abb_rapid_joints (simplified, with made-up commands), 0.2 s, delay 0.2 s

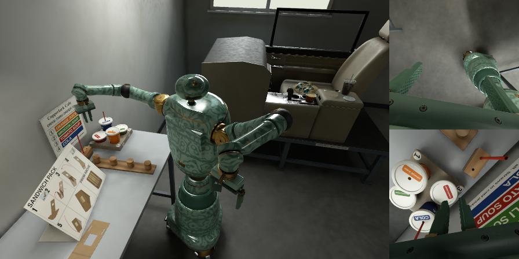R joints 81 85 -59 79 -144 134 -142, 385 -615 245, 0 0 -100, 100 -8 0, 18. L joints 13 131 -2 105 164 -103 42, 353 448 372, 0 0 -100, 0 -100 0, 110. Torso joints 346. Base. Camera 837 741 1072, -60 -55 -58, -68 73 1
T_ROB_R: MoveAbsJ [81.4,85.3,-58.6,78.8,-144.3,134.2,-142.5], v10, fine, tool0;
T_ROB_R: g_MoveTo 18.2;
T_ROB_L: MoveAbsJ [13.4,131.4,-2.0,105.0,163.7,-103.4,42.4], v10, fine, tool0;
T_ROB_L: g_MoveTo 110.0;
Set_torso [346.1];
Set_base [0.0,0.0,0.0];

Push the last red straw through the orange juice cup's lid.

T_ROB_R: MoveAbsJ [96.7,68.1,-73.9,62.0,-146.0,131.5,-154.8], v400, fine, tool0;
T_ROB_L: MoveAbsJ [13.6,131.4,-2.1,105.1,163.8,-103.5,42.4], v10, fine, tool0;
